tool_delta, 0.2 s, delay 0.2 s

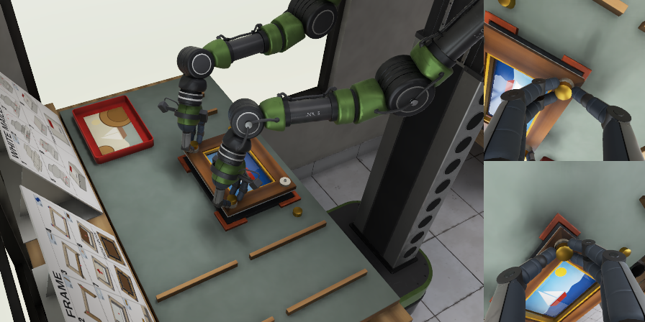R -86 925 983, 5 99 13, 25 -14 96, 16, tips 0 -19 145, 12 13 146, -12 15 146. L 20 925 793, 9 99 12, -61 16 -78, 16, tips 0 17 144, 12 -15 146, -12 -16 146. Base. Camera 1886, 3 71 70, 100 -5 0

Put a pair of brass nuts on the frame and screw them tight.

R501498500504494559485t500508498i500496498m500495498 L499503500497508558486t500493498i500505498m500505499
